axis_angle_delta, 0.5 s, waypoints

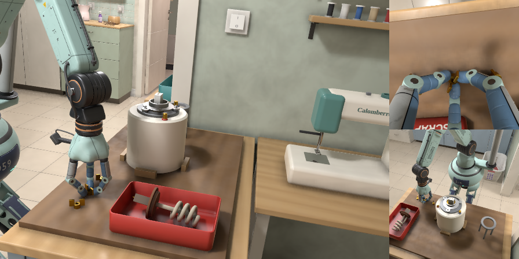R 397 -151 31, 0 0 -100, 56 83 0, 11, tips 0 -15 146, 11 7 145, -11 8 145. Base. Camera 760 -838 494, -16 92 -36, 97 21 10

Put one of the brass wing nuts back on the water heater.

position: 7.2 4.2 16.0; rotation: -0.01 -0.01 -1.00 30.0; gripper: 0.0; thumb: 0.0 0.6 -0.2; index: -0.4 -0.3 -0.2; middle: 0.5 -0.5 -0.3
base: 0.0 0.0 0.0
